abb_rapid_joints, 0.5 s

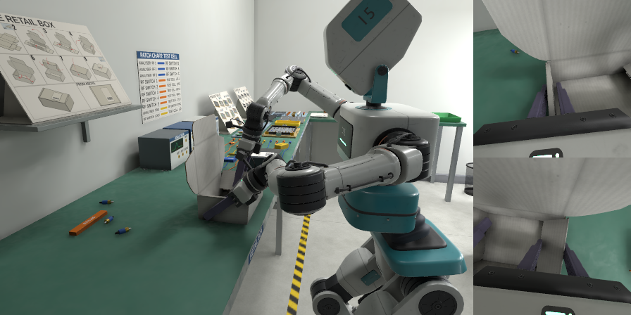R joints 126 27 -123 108 -77 62 -99, 480 -112 55, 25 1 -97, -15 -99 -5, 52. L joints 87 39 -99 123 -150 73 -92, 547 95 23, 76 -13 -63, -15 -99 1, 23. Torso joints 226. Base. Camera 351 1032 461, 11 -96 -26, -99 -12 -1
T_ROB_R: MoveAbsJ [125.9,26.6,-123.4,107.7,-76.7,62.2,-99.1], vmax, fine, tool0;
T_ROB_R: g_MoveTo 52.4;
T_ROB_L: MoveAbsJ [86.7,39.0,-99.4,122.6,-149.7,73.1,-92.3], vmax, fine, tool0;
T_ROB_L: g_MoveTo 23.4;
Set_torso [226.0];
Set_base [0.0,0.0,0.0];

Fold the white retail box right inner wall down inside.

T_ROB_R: MoveAbsJ [122.9,22.9,-128.7,123.1,-118.9,66.1,-63.6], vmax, fine, tool0;
T_ROB_R: g_MoveTo 52.1;
T_ROB_L: MoveAbsJ [85.3,38.9,-100.5,121.9,-153.2,72.5,-91.0], vmax, fine, tool0;
Set_base [0.0,-0.1,0.0];
